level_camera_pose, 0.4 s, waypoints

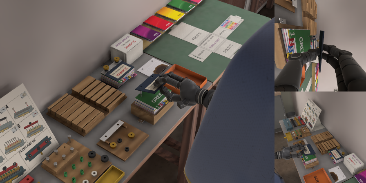R 96 1074 1217, -79 21 58, -16 -98 13, 0, tips 0 -9 174, 15 11 177, -15 11 178. Base. Camera 2028, 0 67 74, 100 0 0
R524768554421521558484402513000t500500500i500500500m500500500 B500500500

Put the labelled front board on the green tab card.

R524773554421521558483402511000t500521489i500479489m500477488
